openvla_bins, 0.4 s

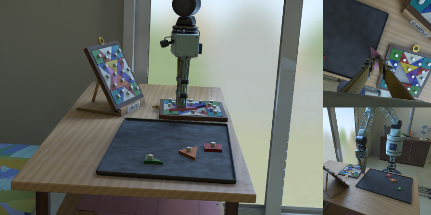R 70 -27 1922, -5 97 24, -12 -24 96, 13. Camera 1293, 4 -97 -25

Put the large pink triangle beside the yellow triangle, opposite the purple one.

153 114 194 126 170 138 13
